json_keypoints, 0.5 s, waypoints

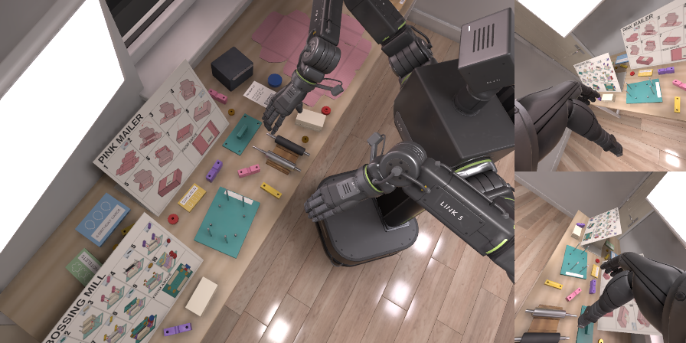R 463 -120 327, 0 0 -100, 91 41 0, 81, tips 13 -10 103, 18 89 104, 3 90 105, -11 90 102, -24 88 86. L 453 147 417, 0 0 -100, -100 0 0, 81, tips 13 10 103, 18 -89 104, 3 -90 105, -11 -90 102, -24 -88 86. Base. Camera 687 342 1178, -12 -37 -92, -97 26 2
{"right": {"points": [463.6, -120.1, 447.0, 417.5, -140.6, 327.1, 509.4, -99.6, 326.9], "thumb": [12.6, -10.4, 103.3], "index": [17.7, 89.0, 104.3], "middle": [3.3, 89.6, 105.3], "ring": [-10.5, 89.9, 102.2], "little": [-23.7, 87.8, 85.8]}, "left": {"points": [452.9, 147.1, 536.9, 402.3, 147.0, 417.1, 502.9, 147.0, 416.8], "thumb": [12.6, 10.4, 103.3], "index": [17.7, -89.0, 104.3], "middle": [3.3, -89.5, 105.2], "ring": [-10.5, -90.1, 102.1], "little": [-23.7, -87.9, 85.7]}, "base": [0.0, 0.0, 0.000]}

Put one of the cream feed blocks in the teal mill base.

{"right": {"points": [463.1, -122.8, 447.2, 417.1, -143.3, 327.2, 508.9, -102.2, 327.2]}, "left": {"points": [452.6, 144.4, 537.6, 401.9, 144.4, 417.8, 502.5, 144.4, 417.5]}, "base": [112.9, -57.5, -0.135]}
